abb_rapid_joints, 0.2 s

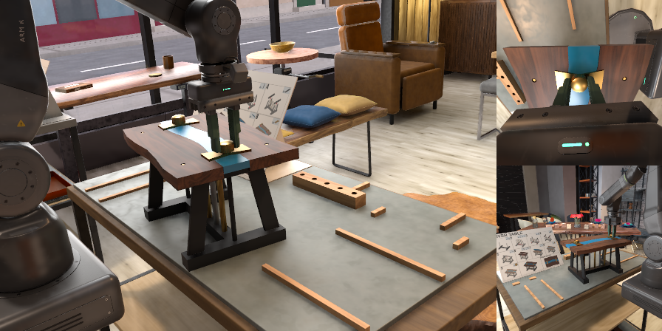R joints 4 18 102 0 59 -88, 427 -90 245, 0 0 -100, -99 10 0, 30. Torso joints 492. Base. Camera -71 -845 532, 55 76 -35, 79 -61 -8
MoveAbsJ [3.8,18.4,102.4,0.0,59.3,-88.0], vmax, fine, tool0;
g_MoveTo 29.9;
Set_torso [491.9];
Set_base [0.0,0.0,0.0];

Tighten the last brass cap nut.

MoveAbsJ [3.8,18.4,102.3,0.1,59.4,-61.1], vmax, fine, tool0;
g_MoveTo 0.0;
Set_base [0.0,0.3,0.0];
